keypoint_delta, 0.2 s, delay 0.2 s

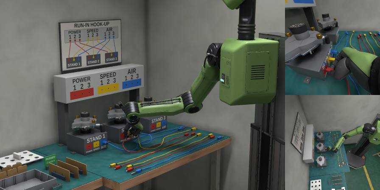R -84 683 2203, -50 81 32, 69 14 71, 0, tips 15 37 123, 16 58 125, 7 45 62, -10 43 56. Base. Camera 733, 0 21 98, 100 1 0

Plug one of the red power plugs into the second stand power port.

R489499506493497495499499501t506536480i509462476m500500500r500500500 B500500500
